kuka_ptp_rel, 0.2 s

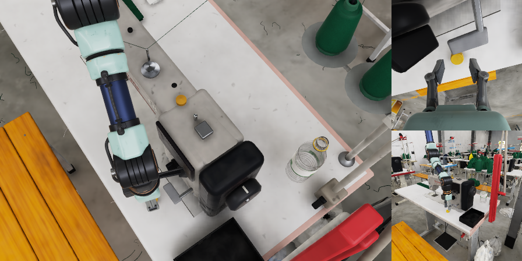R joints 19 8 55 0 -63 -91, 316 -111 802, -1 0 -100, 95 -31 0, 52. Torso joints 513. Base. Camera 552 -144 1705, -31 22 -92, 59 81 0

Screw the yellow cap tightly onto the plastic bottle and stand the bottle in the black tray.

PTP_REL {A1 -0.03, A2 2.83, A3 -8.11, A4 -0.03, A5 5.27, A6 0.09}
